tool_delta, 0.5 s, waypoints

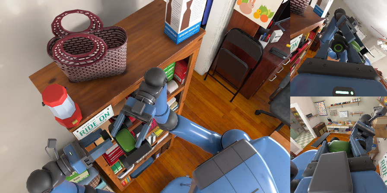R -71 689 234, -42 14 -90, -90 -2 42, 73. L -147 724 247, 79 1 62, 55 -47 -69, 57. Camera 2627, -1 87 48, 100 2 0

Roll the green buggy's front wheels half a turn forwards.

R501500502500500500490 L500501500499500499481
